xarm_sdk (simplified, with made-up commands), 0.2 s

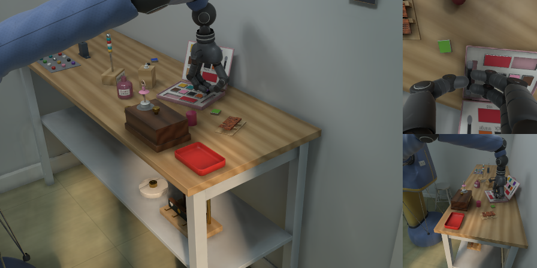R 885 -230 45, 5 0 -100, -38 93 -2, 2, tips 0 -14 159, 15 10 160, -15 11 160. Base. Camera 12 -1457 717, 49 72 -49, 82 -58 -3
arm.set_servo_cartesian([885.2, -230.5, 45.0, -179.0, 2.6, -157.7])
arm.set_gripper_position(10)
arm.move_thumb(0.0, -13.8, 158.7)
arm.move_index(15.2, 10.5, 160.4)
arm.move_middle(-15.2, 10.5, 160.2)
base.move(0.0, 0.0, 0.0)

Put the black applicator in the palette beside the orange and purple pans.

arm.set_servo_cartesian([888.3, -220.3, 35.5, -180.0, 0.7, -159.3])
arm.set_gripper_position(0)
arm.move_thumb(0.0, -9.2, 156.1)
arm.move_index(15.2, 7.2, 158.7)
arm.move_middle(-15.2, 6.6, 158.3)
